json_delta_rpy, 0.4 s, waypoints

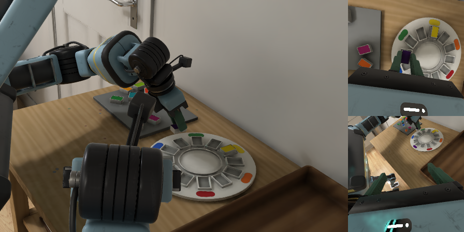R 389 -204 1088, 14 79 -60, 98 -19 -2, 110. L 604 228 897, 42 10 -90, 24 -97 0, 23. Base. Camera 304 -690 1474, 26 83 -50, 96 -26 6

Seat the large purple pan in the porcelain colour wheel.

{"right": {"position": {"x": -0.3, "y": -0.1, "z": -0.3}}, "left": {"position": {"x": -32.0, "y": -77.7, "z": -11.6}, "rotation": {"roll": -0.4, "pitch": -0.1, "yaw": 2.3}, "grip": 0.16}, "base": {"forward": -0.1, "left": 0.1, "turn_left": 0.0}}
